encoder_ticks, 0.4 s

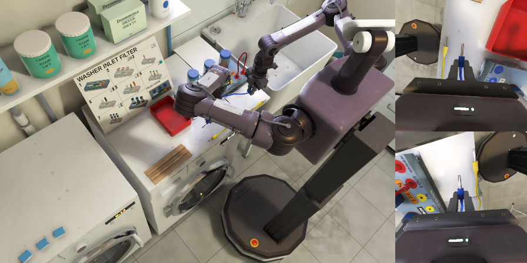R joints 90 35 -116 105 -59 -5 -105, 432 -114 89, 2 11 -99, -99 13 0, 13. L joints 94 30 -120 101 -67 -3 -100, 436 156 90, -1 10 -99, 99 16 0, 13. Torso joints 851. Base. Camera -102 756 1320, 36 -36 -86, -65 -76 5
3078,2450,728,3243,1379,1991,858,13,3118,2387,678,3200,1285,2011,906,13,851,0,0,2048

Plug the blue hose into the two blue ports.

3055,2521,768,3273,1506,1998,887,0,3127,2540,713,3252,1391,2024,905,0,850,0,0,2048
